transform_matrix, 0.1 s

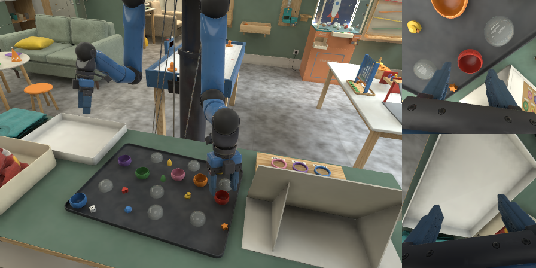R 478 -145 135, 31 5 -95, 39 90 18, 94. L 479 521 65, 11 13 -99, -76 65 0, 60. Base. Camera 994 745 625, -71 -44 -55, -55 84 4
right matrix: -0.866 0.395 0.306 0.478 0.430 0.901 0.054 -0.145 -0.255 0.178 -0.950 0.135; gripper: 0.094
left matrix: -0.635 -0.764 0.112 0.479 -0.753 0.645 0.130 0.521 -0.171 -0.002 -0.985 0.065; gripper: 0.060
base: 0.000 0.000 0.000

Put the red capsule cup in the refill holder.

right matrix: -0.866 0.395 0.306 0.478 0.430 0.901 0.054 -0.145 -0.255 0.178 -0.950 0.134
left matrix: -0.635 -0.764 0.113 0.479 -0.753 0.645 0.131 0.522 -0.173 -0.002 -0.985 0.062
